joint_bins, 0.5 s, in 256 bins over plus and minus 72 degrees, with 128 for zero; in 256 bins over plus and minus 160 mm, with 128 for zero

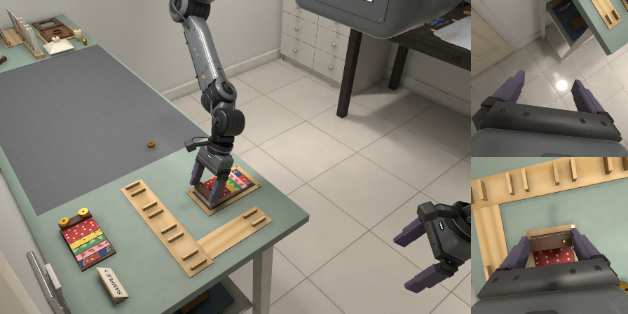R joints 26 46 -92 104 3 -58 -92, 330 -177 42, 44 1 -90, 1 -100 0, 81. L joints -43 100 -39 129 17 -15 -131, 199 347 173, 36 -32 -88, -69 -73 -1, 94. Torso joints 638. Base. Camera 730 524 830, -45 -62 -64, -80 60 -2

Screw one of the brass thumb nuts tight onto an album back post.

128 130 129 131 126 126 129 255 128 128 128 128 128 128 128 255 128 128 128 128
